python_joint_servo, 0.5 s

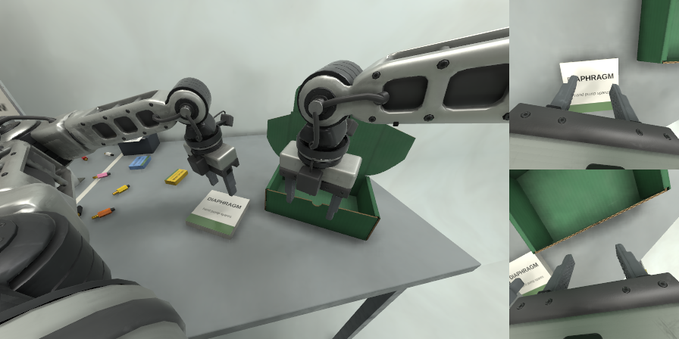R joints 123 -6 -103 88 -66 76 -95, 372 110 106, 17 1 -99, 5 -100 0, 70. L joints 89 85 -70 134 -86 96 -132, 331 314 83, 21 0 -98, -2 -100 0, 55. Torso joints 304. Base. Head 36 33. Camera 112 52 347, 67 50 -55, 59 -80 0
right.servo_j([2.144, -0.101, -1.796, 1.530, -1.146, 1.334, -1.652])
right.gripper.move(0.070)
left.servo_j([1.553, 1.482, -1.219, 2.335, -1.497, 1.675, -2.310])
left.gripper.move(0.055)
torso.move(0.304)
base.move(0.000, 0.000, 0.000)
head.move(0.637, 0.582)

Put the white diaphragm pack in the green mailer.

right.servo_j([2.144, -0.102, -1.796, 1.530, -1.146, 1.333, -1.651])
left.servo_j([1.554, 1.486, -1.218, 2.336, -1.496, 1.675, -2.312])
base.move(0.000, 0.000, 0.193)
